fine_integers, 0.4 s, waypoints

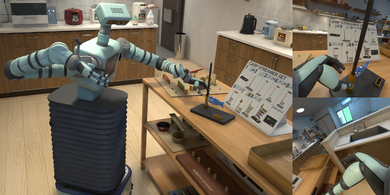R 296 -479 342, 72 57 -39, 53 -82 -21, 81, tips 13 -10 103, 18 89 104, 3 90 105. L 655 98 99, 51 -57 -64, -75 -67 0, 31, tips 13 -17 105, 20 -62 105, 6 -61 105. Base. Camera 748 -1523 732, -24 89 -39, 96 27 3
29602,-47864,34245,-22338,-4901,-13601,8060,1262,-1034,10330,1783,8897,10428,340,8962,10529,65513,9843,9919,23447,-10492,10953,3146,1272,-1747,10455,2039,-6180,10530,550,-6125,10502,0,0,0

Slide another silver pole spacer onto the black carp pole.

29609,-47851,34246,-22349,-4895,-13590,8060,1258,-1031,10331,1784,8896,10429,337,8961,10529,64497,11083,10833,23488,-10447,10946,3188,1285,-1712,10457,2036,-6194,10528,547,-6137,10498,10,-12,-4
